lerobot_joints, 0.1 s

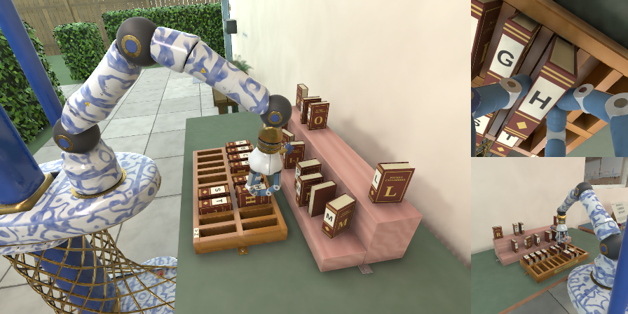R joints 16 43 0 82 3 64 73, 543 -129 956, -15 8 -99, -1 -100 -8, 18, tips 0 -25 146, 6 11 141, -6 11 141. Torso joints 580. Base. Camera 430 -666 1430, 8 83 -55, 99 -14 -7
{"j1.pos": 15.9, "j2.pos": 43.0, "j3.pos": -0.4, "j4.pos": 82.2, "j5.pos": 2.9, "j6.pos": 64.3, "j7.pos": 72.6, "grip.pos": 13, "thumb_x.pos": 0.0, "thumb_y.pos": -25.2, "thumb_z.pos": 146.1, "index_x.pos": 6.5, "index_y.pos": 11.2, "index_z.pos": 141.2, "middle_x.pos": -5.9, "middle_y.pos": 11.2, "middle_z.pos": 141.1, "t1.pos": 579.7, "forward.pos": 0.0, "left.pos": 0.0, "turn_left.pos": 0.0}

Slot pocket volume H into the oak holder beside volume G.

{"j1.pos": 15.8, "j2.pos": 44.6, "j3.pos": -0.5, "j4.pos": 83.0, "j5.pos": 3.0, "j6.pos": 61.9, "j7.pos": 72.4, "grip.pos": 2, "thumb_x.pos": 0.0, "thumb_y.pos": -4.6, "thumb_z.pos": 137.4, "index_x.pos": -2.1, "index_y.pos": -0.3, "index_z.pos": 134.2, "middle_x.pos": 2.1, "middle_y.pos": -0.3, "middle_z.pos": 134.1, "t1.pos": 579.7, "forward.pos": 0.0, "left.pos": 0.0, "turn_left.pos": 0.0}
